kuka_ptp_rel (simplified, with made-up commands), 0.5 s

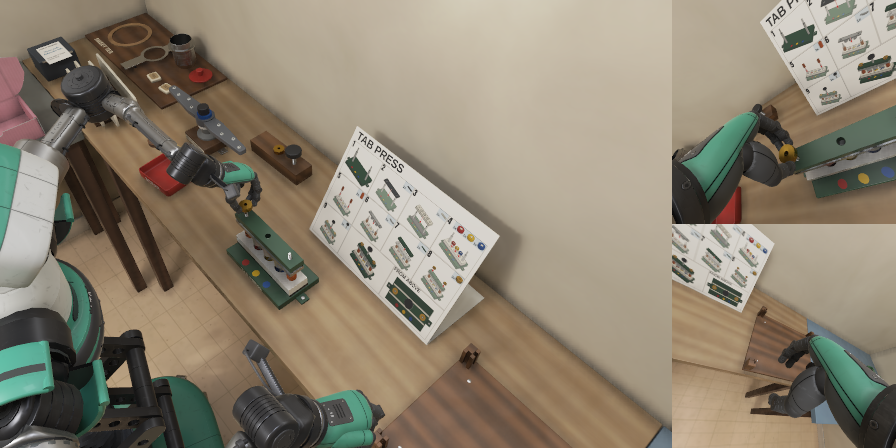R joints 121 94 -87 115 86 -81 22, 440 -411 258, 0 0 -100, 100 -1 0, 50, tips 15 14 124, 24 79 126, 7 79 126, -10 40 66, -21 39 59. L joints 112 54 -97 126 63 -94 95, 471 169 162, 1 0 -100, -90 -43 -1, 20, tips 14 -28 124, 25 -64 126, 6 -64 125, -10 -43 56, -22 -42 51. Torso joints 247. Base. Camera 313 -658 1064, 27 58 -77, 91 -42 0

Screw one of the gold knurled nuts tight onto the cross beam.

R: PTP_REL {A1 -0.04, A2 -0.05, A3 -0.04, A4 -0.11, A5 0.00, A6 0.06, A7 -0.05}
R: GRIP(49.9)
L: PTP_REL {A1 -0.91, A2 0.03, A3 -0.53, A4 0.28, A5 -1.12, A6 0.47, A7 0.59}
L: GRIP(5.3)
